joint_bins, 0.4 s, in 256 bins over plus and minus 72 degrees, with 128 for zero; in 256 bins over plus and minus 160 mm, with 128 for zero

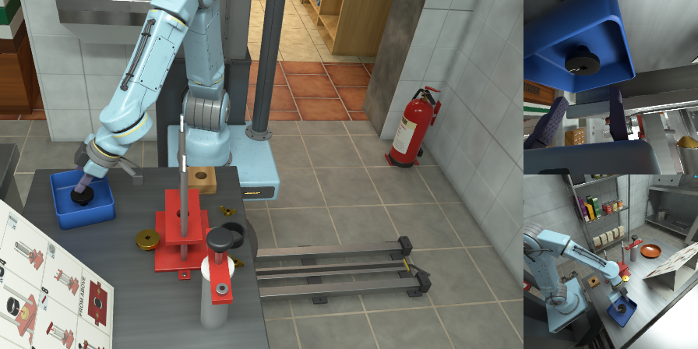R joints 16 12 -16 125 -57 36 83, 393 -291 92, 6 -55 -84, 99 10 0, 62. Torso joints 360. Camera 1186 -103 804, -74 19 -65, 16 98 11

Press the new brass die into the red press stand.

153 135 150 107 182 156 66 220 128
